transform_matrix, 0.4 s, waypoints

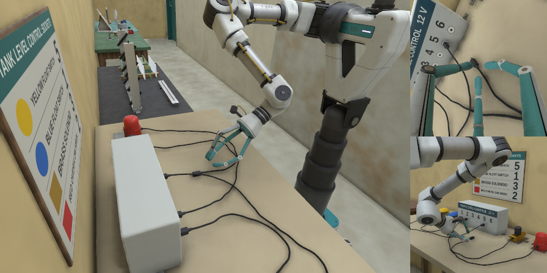R 527 -8 40, 82 7 -57, -57 -5 -82, 27, tips 0 -20 199, 17 10 199, -17 9 200. Base. Camera 793 578 535, -32 -78 -53, -93 36 3
matrix: 0.085 -0.571 0.816 0.527 -0.996 -0.047 0.070 -0.008 -0.002 -0.819 -0.573 0.040; gripper: 0.027; thumb: 0.000 -0.020 0.199; index: 0.017 0.010 0.199; middle: -0.017 0.009 0.200
base: 0.000 0.000 0.000

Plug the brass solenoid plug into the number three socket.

matrix: -0.021 -0.574 0.819 0.575 -1.000 0.016 -0.015 0.008 -0.004 -0.819 -0.574 0.031; gripper: 0.025; thumb: 0.000 -0.018 0.199; index: 0.016 0.009 0.199; middle: -0.015 0.009 0.200
